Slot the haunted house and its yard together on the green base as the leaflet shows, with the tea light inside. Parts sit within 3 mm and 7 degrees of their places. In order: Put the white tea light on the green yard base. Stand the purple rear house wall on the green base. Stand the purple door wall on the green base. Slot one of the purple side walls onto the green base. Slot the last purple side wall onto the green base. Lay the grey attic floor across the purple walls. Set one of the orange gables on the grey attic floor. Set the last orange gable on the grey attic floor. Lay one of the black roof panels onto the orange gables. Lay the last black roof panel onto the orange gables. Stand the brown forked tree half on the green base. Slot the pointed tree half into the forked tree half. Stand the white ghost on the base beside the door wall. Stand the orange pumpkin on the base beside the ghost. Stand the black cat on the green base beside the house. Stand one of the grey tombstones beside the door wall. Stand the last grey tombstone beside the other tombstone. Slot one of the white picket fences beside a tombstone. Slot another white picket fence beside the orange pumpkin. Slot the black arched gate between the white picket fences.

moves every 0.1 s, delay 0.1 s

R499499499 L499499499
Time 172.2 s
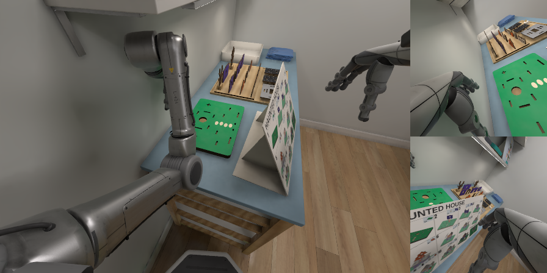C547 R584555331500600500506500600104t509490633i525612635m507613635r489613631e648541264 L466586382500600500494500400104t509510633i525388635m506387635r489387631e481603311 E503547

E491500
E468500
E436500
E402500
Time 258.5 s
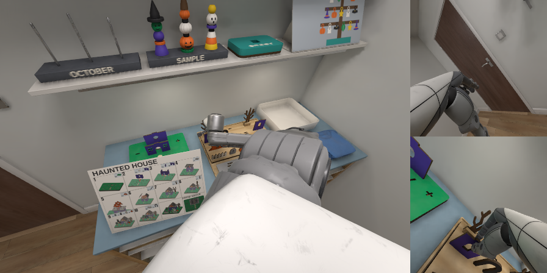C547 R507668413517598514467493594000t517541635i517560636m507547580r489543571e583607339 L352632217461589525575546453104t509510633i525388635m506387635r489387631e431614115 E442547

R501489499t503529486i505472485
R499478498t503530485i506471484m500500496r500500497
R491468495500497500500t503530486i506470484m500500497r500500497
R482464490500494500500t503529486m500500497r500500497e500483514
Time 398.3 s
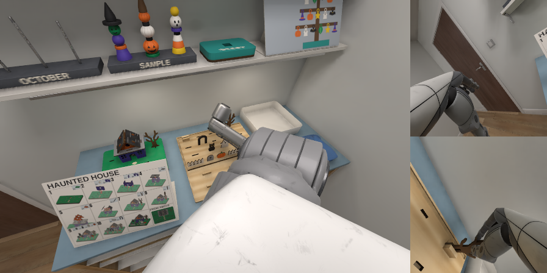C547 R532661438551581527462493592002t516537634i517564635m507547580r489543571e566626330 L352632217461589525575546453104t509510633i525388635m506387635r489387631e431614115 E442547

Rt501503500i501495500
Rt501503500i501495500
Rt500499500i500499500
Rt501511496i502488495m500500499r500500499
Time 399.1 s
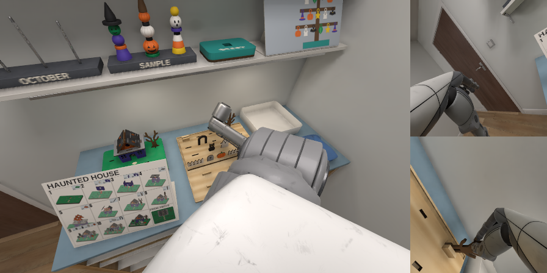C547 R532659438551581528462492592000t517541633i519557635m506547577r489543569e567625331 L352632217461589525575546453104t509510633i525388635m506387635r489387631e431614115 E442547

R495465496498499499500t503529487m500500497r500500497
R485467491496494498500t503528487m500500497r500500497
R474473486494490497500t503528487m500500497r500501497
R468479483493487498500t503529487m500500497r500501497
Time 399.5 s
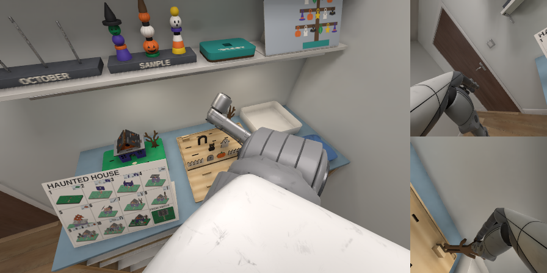C547 R529646437551581528459495591000t517542633i518557635m507547573r489543565e568622334 L352632217461589525575546453104t509510633i525388635m506387635r489387631e430614115 E442547

R465484482492485500500t503529487m500500497r500501497e500489513
R466488482493485501500t503529487m500500497
R467490482494485502500t503528487m500501498r500501498
R468491482494485503500t503528486m500501498
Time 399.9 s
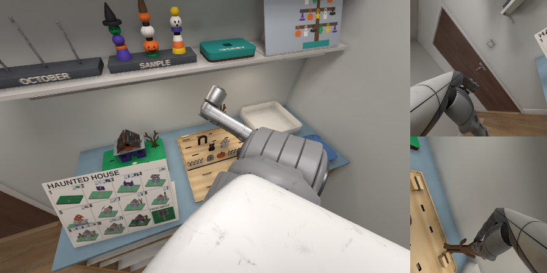C547 R515639430547583530441504581000t517542633i518557635m507547570r489545562e569618339 L352632217461589525575546453104t509510633i525388635m506387635r489387631e431614115 E442547

R469491482495485504500t503529486r500502499
R469492482496485504500t503529487
R469493482496484504500t503528487
R469494482497484505500t503528487
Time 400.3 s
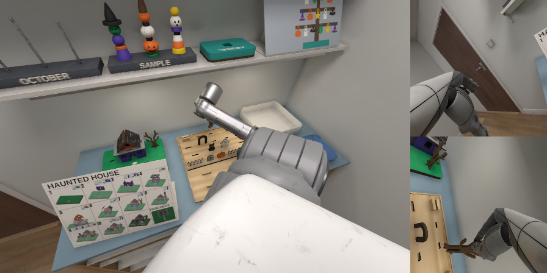C547 R501636423536587534424506565000t517542633i518557635m507549568r489547560e568616341 L352632217461589525575546453104t509510633i525388635m506387635r489387631e431614115 E442547

R469494482498485505500t503528487
R470495482498485505500t504528487
R470496482499485505500t504528487
R470497482500484505500t504528487
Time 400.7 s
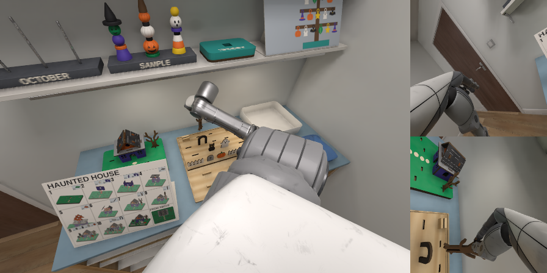C547 R487634416523590538411503546000t517542633i518557635m507549568r489547560e567616343 L352632217461589525575546453104t509510633i525388635m506387635r489387631e431614115 E442547

R470497481500484506500t504528487
R470498481501485506500t504528487
R469499481502485505500t504528487
R469499481502485505500t504528487
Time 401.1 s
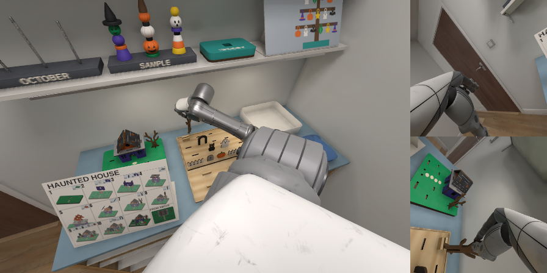C547 R473633408508590542403497525000t517542633i518557635m507549568r489547560e566616343 L352632217461589525575546453104t509510633i525388635m506387635r489387631e431614115 E442547

R469499480502485505500t504528487
R469500480503485504500t504528487
R468500480504484503500t504528487
R468499480505484503500t504528487e487503505
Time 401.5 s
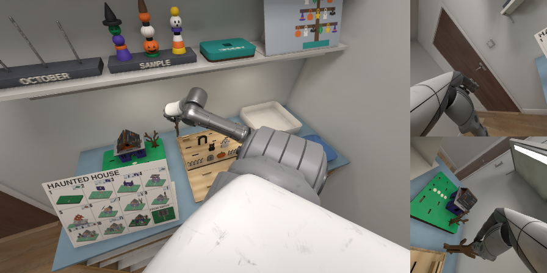C547 R459633400493589546400491503000t517542633i518557635m507549568r489547560e563616345 L352632217461589525575546453104t509510633i525388635m506387635r489387631e431614115 E442547

R467499479505485503500t504528487i506471485
R466500479505485502500t504528487
R466500480505485501500t504528487
R467500482505486500500t504528487i506471484
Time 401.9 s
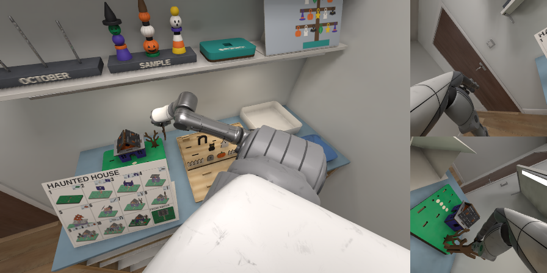C547 R444633392480585549403489480000t517542633i518557635m507548568r489547560e556617348 L352632217461589525575546453104t509510633i525388635m506387635r489387631e431613115 E442547

R468500486505487499500t504528487
R476501498503491499500t504528487
R485503510501495500500t504528486
R490504520t504528486
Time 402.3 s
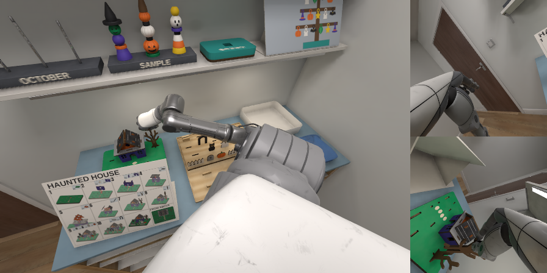C547 R430633387473582551408492462000t517542633i518557635m507548568r489547560e548615353 L353632217461589525575546453104t509510633i525388635m506387635r489387631e431614115 E442547

R492504524t504528486e487497506
R495503518t504528487e490499503
R497501508t504528487e495499502
Rt504528487
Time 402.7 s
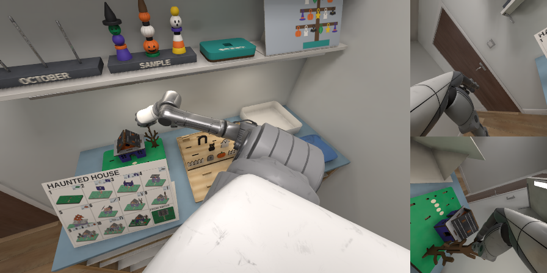C547 R426635396471582550408492461000t517542633i518557635m507548568r489547560e543613355 L353632217461589525575546453104t509510633i525388635m506387635r489387631e431613114 E442547

R501499500501500500500t504528487
Rt504528487
Rt504528487
Rt504528487
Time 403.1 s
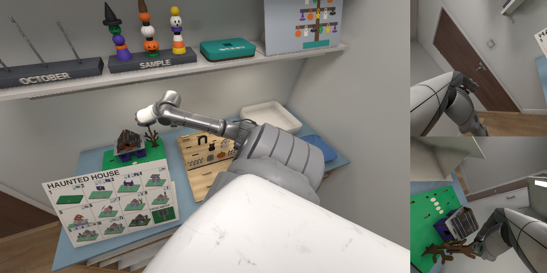C547 R426636397471581551408492461000t517542633i518557635m507548568r489547560e543613356 L353632217461589525575546453104t509510633i525388635m506387635r489387631e431614115 E442547

Rt504528487
Rt504528487
Rt504528487
Rt504528487
Rt504528487
Rt504528487
Rt504528487
R501499500t504528487
Rt504528487
R501499500t504528487
Rt504528487
Rt504528487
Rt504528487
R501503500t504528487
R500511500500501501500t504528487
R499517499501501501500t504528487
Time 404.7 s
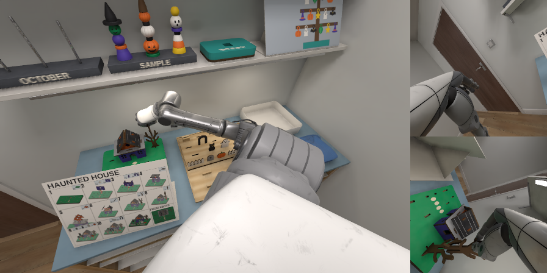C547 R426637397471581551408492461000t517542633i518557635m507548568r489547560e543613356 L353632217461589525575546453104t509510633i525388635m506387635r489387631e431614115 E442547

R500519499t504528487
R501519499t504528487
R501520499t504528487
R501520499t504528487
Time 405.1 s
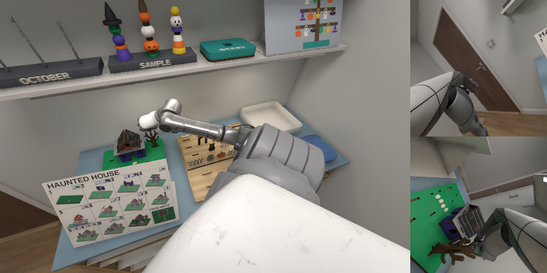C547 R426646397471581551408492461000t517542633i518557635m507548568r489547560e543617353 L353632217461589525575546453104t509510633i525388635m506387635r489387631e431614115 E442547

R501520500t504528487
R501519499t504528487
R501518499t504528487
R501512499t504528487
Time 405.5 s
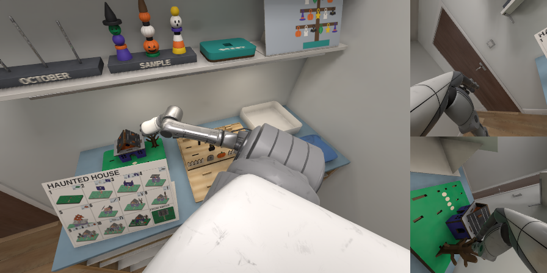C547 R425654397471581551408492461000t517542633i518557635m507548568r489547560e542620350 L353632217461589525575546453104t509510633i525388635m506387635r489387631e431613115 E442547

R501506499t504528487
Rt504528487
R501500500t504528487
R501500500t504528487
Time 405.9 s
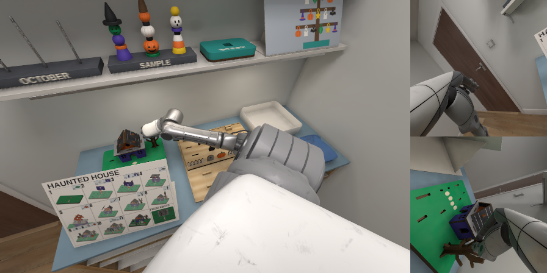C547 R425657397471581551408492461000t517542633i518557635m507548568r489547560e542621349 L353632217461589525575546453104t509510633i525388635m506387635r489387631e431614115 E442547

R501501499t504528487
R501501499t504528487
R501502500t504528487
R501502500t504528487
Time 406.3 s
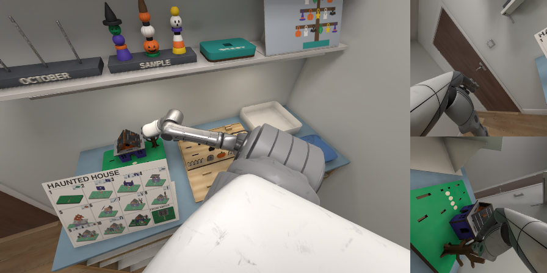C547 R425658397471581552408492461000t517542633i518557635m507548568r489547560e542621349 L353632217461589525575546453104t509510633i525388635m506387635r489387631e431614115 E442547

Rt504528487
R501502500t504528487
Rt504528487
Rt504528487
Rt504528487
Rt504528487
R501500500t504528487
R501498500t504528487
R501496500t504528487
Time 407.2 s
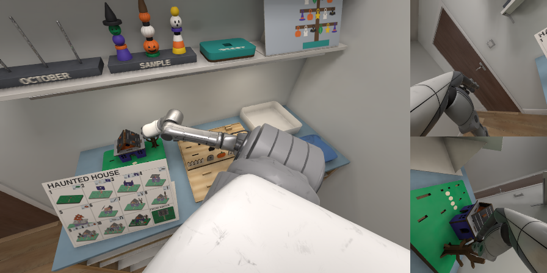C547 R425658397471581552408492461000t517542633i518557635m507548568r489547560e542621349 L352632217461589525575546453104t509510633i525388635m506387635r489387631e431614115 E442547

R501496500t504528487
Rt504528487
Rt504528487
Rt504528487
Rt504528487
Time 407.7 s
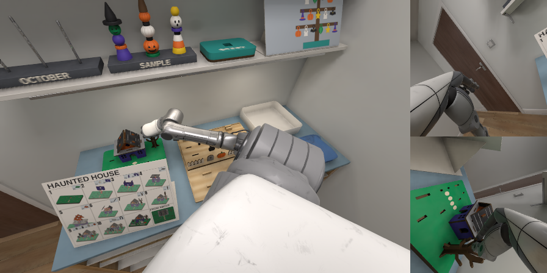C547 R426657397471581551408492461000t517542633i518557635m507548568r489547560e542621349 L353632217461589525575546453104t509510633i525388635m506387635r489387631e431614115 E442547

Rt504528487
Rt504528487
Rt504528487
Rt504528487
Rt504528487
R501499500500500501500t504528487
R502499500500500503500t504528487
R503500500t504528487i506471484
R502501499t504528487e500503497
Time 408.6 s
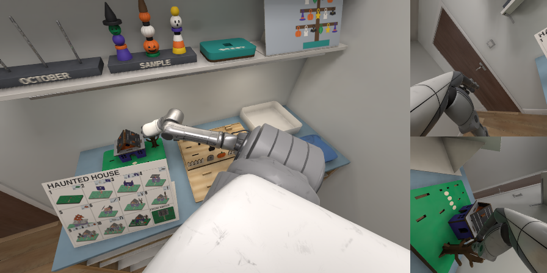C547 R426657397470580551408490461000t517542633i518557635m507548568r489547560e543621349 L353632217461589525575546453104t509510633i525388635m506387635r489387631e431614115 E442547

R501501499t504528487e498502498
R501501499t504528487e499501499
R502500500t504528487
Rt504528487
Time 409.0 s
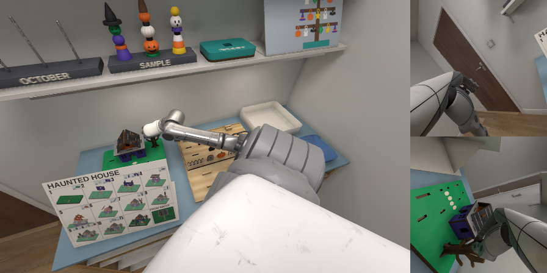C547 R426658397469580551408489461000t517542633i518557635m507548568r489547560e543621348 L353632217461589525575546453104t509510633i525388635m506387635r489387631e431614115 E442547

R502499500t504528487
Rt504528487
R502500500500500499500t504528487
Rt504528487
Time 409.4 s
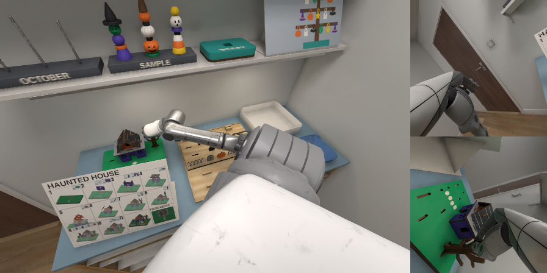C547 R426658397469580551408489461000t517542633i518557635m507548568r489547560e544621348 L353632217461589525575546453104t509510633i525388635m506387635r489387631e431614115 E442547

R501500499t504528487
R500500499t504528488
R499501499500500499500t504528488
R498502499t504528487
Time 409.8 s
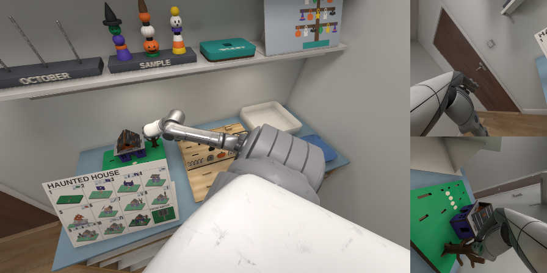C547 R426658397470580551408490461000t517542633i518557635m507548568r489547560e544621348 L353632217461589525575546453104t509510633i525388635m506387635r489387631e431614115 E442547

Rt504528487
Rt504528487
Rt504528487
Rt504528487
Rt504528487
Rt504528487
Rt504528487
R500500500t504528487
R500498500t504528487
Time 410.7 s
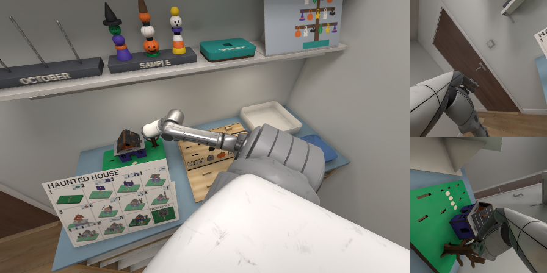C547 R426658397470580551408491461000t517542633i518557635m507548568r489547560e543621349 L352632217461589525575546453104t509510633i525388635m506387635r489387631e431614115 E442547

R500496500t504528487
R500496499t504528487
R500497499t504528487
R500498499t504528487
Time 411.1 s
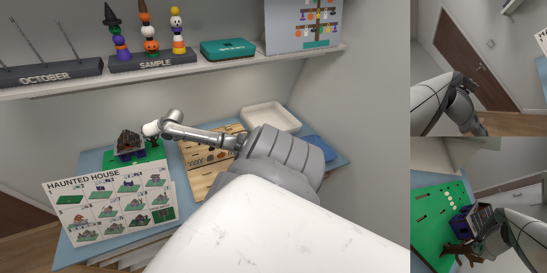C547 R426657397471581551408491461000t517542633i518557635m507548568r489547560e543621348 L353632217461589525575546453104t509510633i525388635m506387635r489387631e431613115 E442547

Rt504528487
Rt504528487
Rt504528487
Rt504528487
Rt504528487
Rt504528487
Rt504528487
Rt504528487
R502499499t504528487
R502499500t504528487
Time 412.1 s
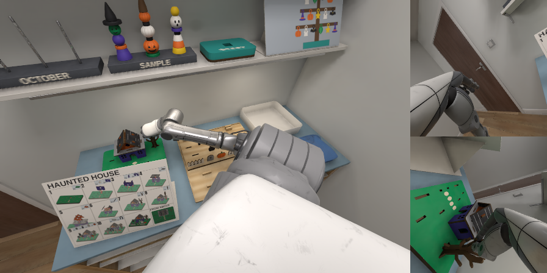C547 R425657397471581551408491461000t517542633i518557635m507548568r489547560e542621349 L353632217461589525575546453104t509510633i525388635m506387635r489387631e431614115 E442547

R503500500499500501500t504528487
Rt504528487
R502501500500500501500t504528487
Rt504528487
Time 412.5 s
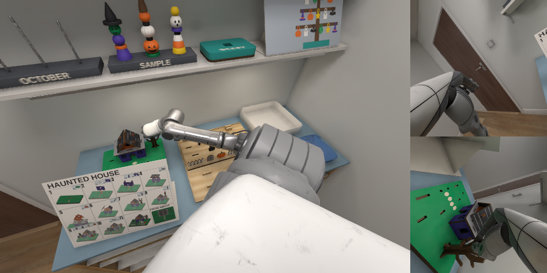C547 R426657397470581550408490461000t517542633i518557635m507548568r489547560e543621349 L353632217461589525575546453104t509510633i525388635m506387635r489387631e431614115 E442547

R501500500t504528487
Rt504528487
R502500500t504528487
Rt504528487
R502499499500500499500t504528487
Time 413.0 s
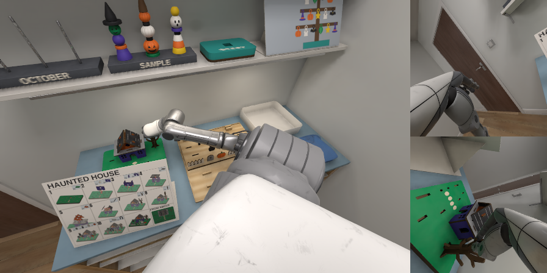C547 R426658397469581551408490461000t517542633i518557635m507548568r489547560e543621348 L353632217461589525575546453104t509510633i525388635m506387635r489387631e431614115 E442547

Rt504528487
R501500500t504528487
Rt504528487
R500500499501500499500t504528487
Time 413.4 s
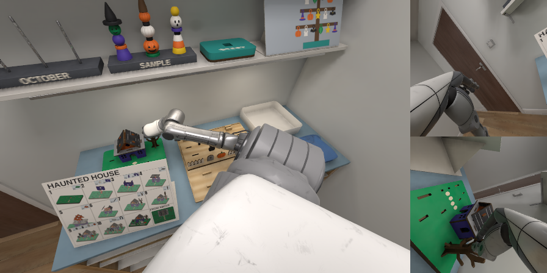C547 R427658397470581551408490461000t517542633i518557635m507548568r489547560e544621349 L353632217461589525575546453104t509510633i525388635m506387635r489387631e431614115 E442547

R499500499t504528487
R498500499t504528487
R499500499t504528487
Rt504528487
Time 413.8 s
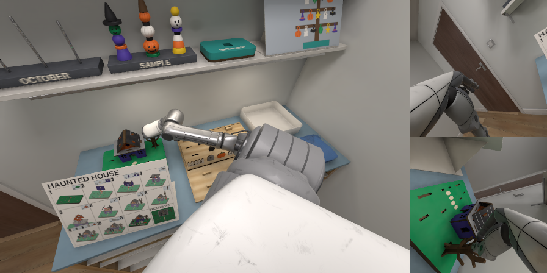C547 R426658397471581551408491461000t517542633i518557635m507548568r489547560e543621349 L353632217461589525575546453104t509510633i525388635m506387635r489387631e431614115 E442547

Rt504528487
Rt504528487
Rt504528487
Rt504528487
Rt504528487
R500500499500500499500t504528487
R499502499500501498500t504528487
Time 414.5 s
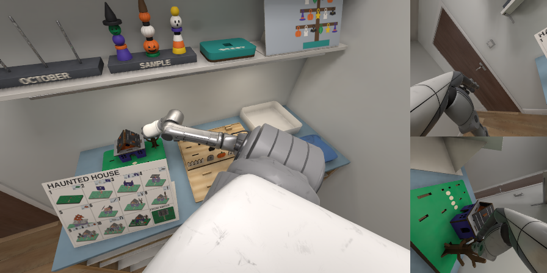C547 R426658397471581551408492461000t517542633i518557635m507548568r489547560e542621348 L353632217461589525575546453104t509510633i525388635m506387635r489387631e431613115 E442547

R499503499t504528487
R500503499t504528487
Rt504528487
Rt504528487
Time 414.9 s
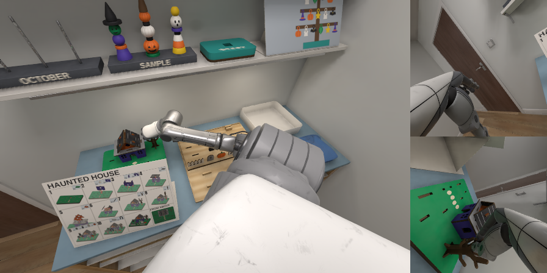C547 R425660397473581551408493462000t517542633i518557635m507548568r489547560e541622348 L353632217461589525575546453104t509510633i525388635m506387635r489387631e431614115 E442547

Rt504528487
Rt504528487
Rt504528487
Rt502515495i503484494
Rt500499500i500499500
Ri499500500
Ri499500499
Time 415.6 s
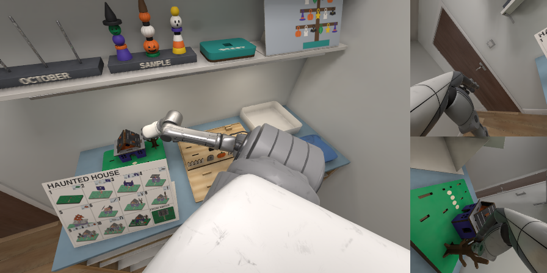C547 R425660397473581551408493462000t517540634i518558636m507548568r489547560e541622348 L353632217461589525575546453104t509510633i525388635m506387635r489387631e431614115 E442547

R501499500t500500499i500501499
hold
R501497499t499496500i499505500m500500501
R501496499t499493500i499509500m500500502r500498505
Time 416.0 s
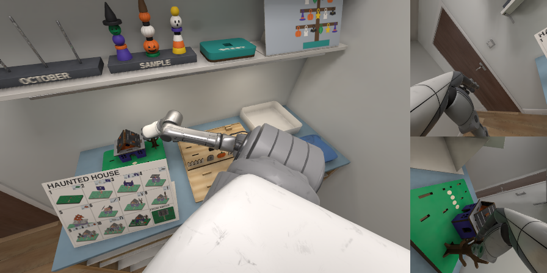C547 R425660397473581551408493462000t517539633i518560635m507548568r489547560e541622348 L353632217461589525575546453104t509510633i525388635m506387635r489387631e431614115 E442547

R502490498t499494501m500499507
R502480497t499498501i499504501m500499505r500499506
R506473496499501501500m500499507r500499506e505496503
R511470495497502503500i500499500m500500506r500499505e510497501
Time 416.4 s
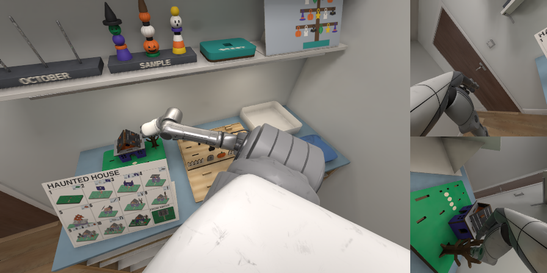C547 R426654396473581552408493462009t516533634i516569636m507547574r489545566e542621349 L353632217461589525575546453104t509510633i525388635m506387635r489387631e431614115 E442547

R521474497495505505500m500500506r500499504
R531482500492509508500m500500502
R537491502490512510500m500500501
R539497503489512511500
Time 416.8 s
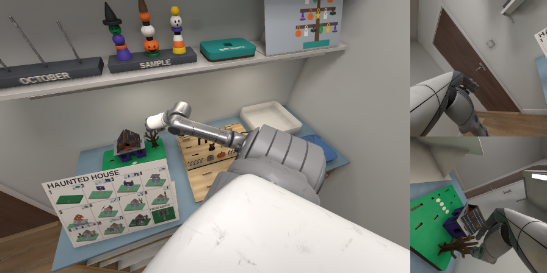C547 R436645395470583547406481473008t516533634i517568635m507547579r489544571e551620347 L353632217461589525575546453104t509510633i525388635m506387635r489387631e431613115 E442547

R535500503490511510500
R526501502492508508500
R520501502493506506500
R518501502494506505500
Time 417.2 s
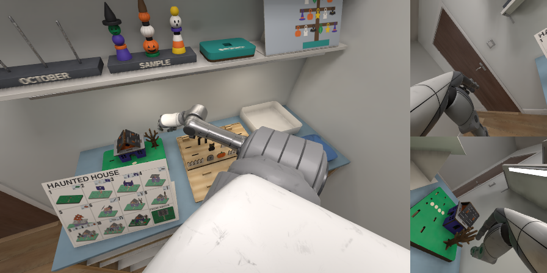C547 R448645396465585540407466490008t516533634i517568635m507547580r489544571e563623338 L352632217461589525575546453104t509510633i525388635m506387635r489387631e430613115 E442547

R519501502494506505500
R519501501494506505500
R519501501494506505500
R519501501493506504500
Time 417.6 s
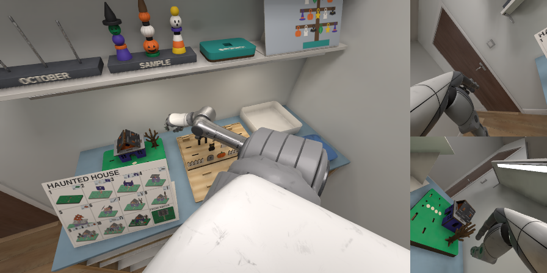C547 R456645397461585535409458501008t516533634i517568635m507547580r489544571e569623332 L352632217461589525575546453104t509510633i525388635m506387635r489387631e431613115 E442547

R518501502493505504500e509502488
R518501502493505505500e509502488
R518501502493505505500e510500489
R518501501493506504500e510499490
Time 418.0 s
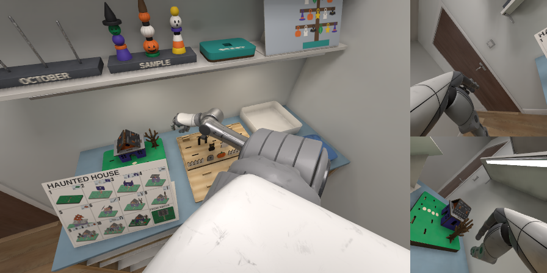C547 R463646398458586529413453513008t516533634i517568635m507547580r489544571e573624327 L352632217461589525575546453104t509510633i525388635m506387635r489387631e431613115 E442547

R519501501493506504500e510499490
R518501501493505504500e509500490
R518500502493505504500e509499491
R518501502493506504500
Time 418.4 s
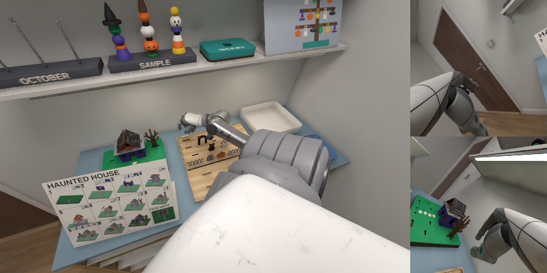C547 R471647398455586523417450525008t516533634i517568635m507547580r489544571e577624323 L352632217461589525575546453104t509510633i525388635m506387635r489387631e430614115 E442547

R518501502493506504500
R518501501493505504500
R518500501493505504500
R518501501492505504500
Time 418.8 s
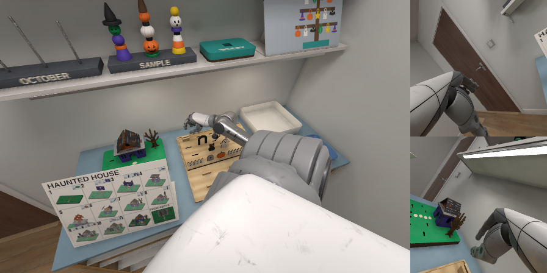C547 R478647399451586518423448537008t516533634i517568635m507547580r489544571e581623319 L352632217461589525575546453104t509510633i525388635m506387635r489387631e430614115 E442547

R518501502492505504500
R518501502492505503500
R518501502492505503500
R518501501492506503500
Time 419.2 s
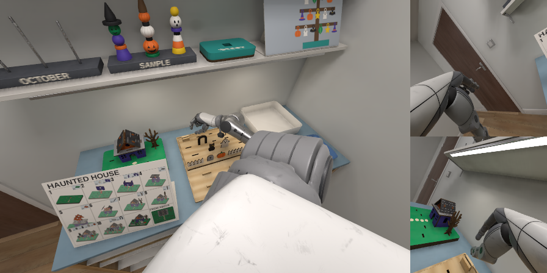C547 R485648400448585511429450549008t516533634i517568635m507547580r489544571e585621316 L352632217461589525575546453104t509510633i525388635m506387635r489387631e430614115 E442547

R518501501493506503500
R518501501493505503500
R519501502492505503500
R518501502492505503500
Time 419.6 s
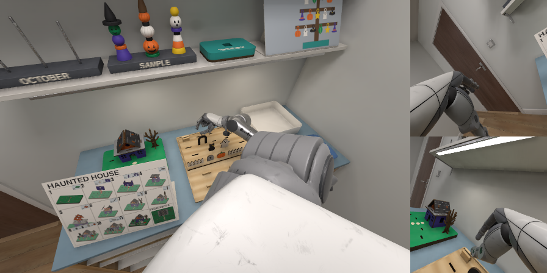C547 R493649400445583506436453560008t516533634i517568635m507547580r489544571e588620313 L352632217461589525575546453104t509510633i525388635m506387635r489387631e430614115 E442547

R518500502492505503500
R519501501492505502500
R519501501492505502500
R518501501492505502500
